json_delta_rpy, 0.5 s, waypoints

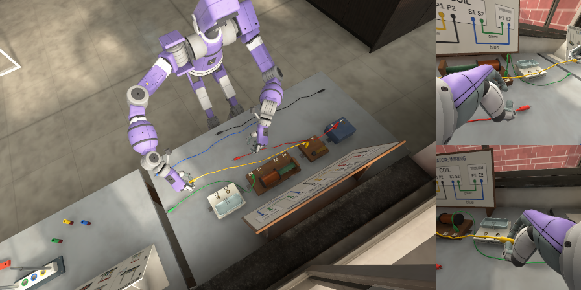R 638 -410 126, 7 59 -81, 99 -12 0, 1, tips 18 34 106, 19 56 108, 7 45 62, -10 42 56. L 602 -90 83, -11 -66 -74, -99 16 0, 14, tips 17 -27 107, 18 -67 108, 6 -44 74, -10 -40 66. Base. Camera 1053 -364 1158, -45 12 -88, 46 88 -12

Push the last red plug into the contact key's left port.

{"right": {"position": {"x": -0.1, "y": 0.0, "z": 0.2}, "grip": 0.00, "thumb": {"thumb_x": 0.5, "thumb_y": 8.4, "thumb_z": -4.4}, "index": {"index_x": 1.9, "index_y": -8.9, "index_z": -4.4}, "middle": {"middle_x": 0.0, "middle_y": 0.0, "middle_z": -0.1}, "ring": {"ring_x": 0.0, "ring_y": 0.0, "ring_z": -0.1}}, "left": {"position": {"x": 0.5, "y": -3.5, "z": -21.2}, "rotation": {"roll": 0.0, "pitch": -0.2, "yaw": -0.3}, "thumb": {"thumb_x": 0.0, "thumb_y": 0.1, "thumb_z": 0.0}, "index": {"index_x": 0.0, "index_y": -0.1, "index_z": 0.0}, "middle": {"middle_x": -0.1, "middle_y": -0.2, "middle_z": -0.5}, "ring": {"ring_x": 0.0, "ring_y": 0.1, "ring_z": -0.7}}, "base": {"forward": 0.1, "left": 0.2, "turn_left": 0.0}}
